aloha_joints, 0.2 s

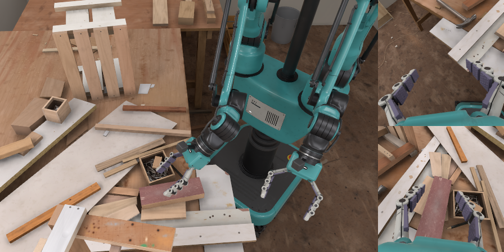R joints -25 42 141 -40 64 -111, 686 -31 102, 65 -33 -68, -52 -85 -8, 82. L joints 15 17 154 6 49 -8, 536 295 122, 66 10 -75, 15 -99 0, 116. Torso joints 83. Camera 1046 348 943, -52 -42 -75, -65 76 3
[0.263, 0.297, 2.685, 0.099, 0.848, -0.145, 1.00, -0.443, 0.731, 2.467, -0.706, 1.109, -1.938, 0.71, 0.083]

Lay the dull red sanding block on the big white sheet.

[0.264, 0.298, 2.685, 0.100, 0.849, -0.147, 1.00, -0.535, 0.715, 2.486, -0.746, 1.213, -1.816, 0.71, 0.083]
